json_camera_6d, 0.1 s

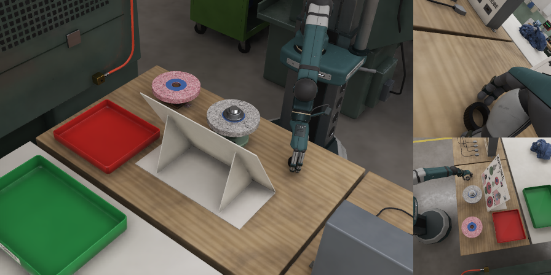R 297 79 1705, -4 75 66, -23 64 -74, 58, tips 15 10 124, 22 83 125, 4 84 126. Base. Camera 1180, 4 -76 -65
{"arm": {"position": [0.297, 0.079, 1.705], "rotation": [0.973, 0.175, -0.148, -0.227, 0.635, -0.738], "gripper": 0.058, "thumb": [0.015, 0.010, 0.124], "index": [0.022, 0.083, 0.125], "middle": [0.004, 0.084, 0.126]}, "base": [0.000, 0.000, 0.000]}

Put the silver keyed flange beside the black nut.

{"arm": {"position": [0.297, 0.067, 1.695], "rotation": [0.973, 0.179, -0.148, -0.229, 0.635, -0.738], "gripper": 0.058, "thumb": [0.015, 0.010, 0.124], "index": [0.022, 0.083, 0.125], "middle": [0.004, 0.084, 0.126]}, "base": [0.000, 0.000, 0.000]}
